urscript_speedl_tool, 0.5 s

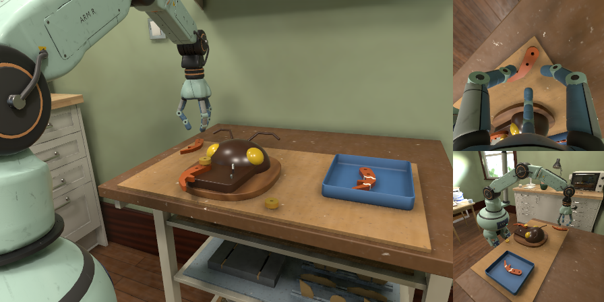R -102 254 986, 0 100 0, 100 0 -7, 47, tips 0 -32 147, 27 16 146, -27 16 146. Base. Camera 331, -2 33 94, 100 5 0

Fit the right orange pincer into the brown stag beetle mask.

speedl(in_tool([-0.001, -0.002, 0.035, 0.00, 0.00, 0.00]), a=5)
rq_move(169)
set_thumb([0.000, 0.000, 0.000])
set_index([0.000, 0.000, 0.000])
set_middle([0.000, 0.000, 0.000])
set_base([0.000, 0.000, 0.000])
